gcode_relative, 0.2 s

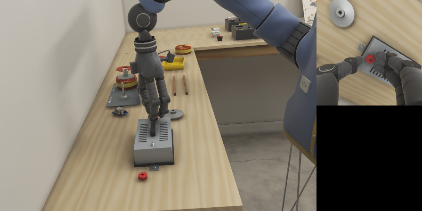R 659 -3 83, -1 1 -100, -29 96 1, 24, tips 0 -24 176, 15 22 178, -15 22 178. Camera 756 906 494, -11 -91 -40, -98 16 -9

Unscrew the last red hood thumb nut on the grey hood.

G91 G1 X-0.6 Y-0.5 Z-1.1 A-0.4 B-0.2 C-20.9 S24.6
